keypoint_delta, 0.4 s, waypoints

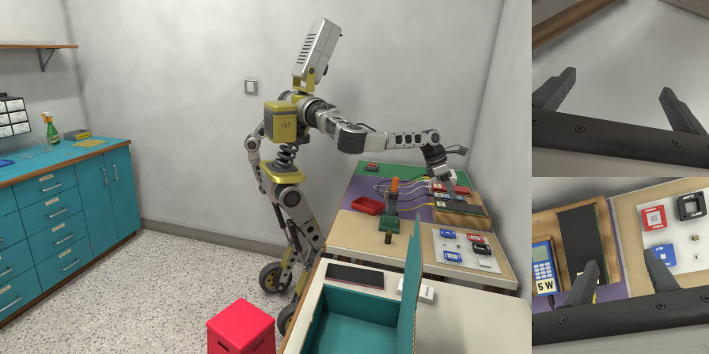R 649 472 1095, 47 87 -17, -35 1 -94, 59. L 163 871 1881, 83 51 22, -54 64 55, 110. Base. Camera 1412, 0 35 94, 100 0 0

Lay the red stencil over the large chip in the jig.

R530545423505498496505496496 L500500500500500500500500499 B500500500
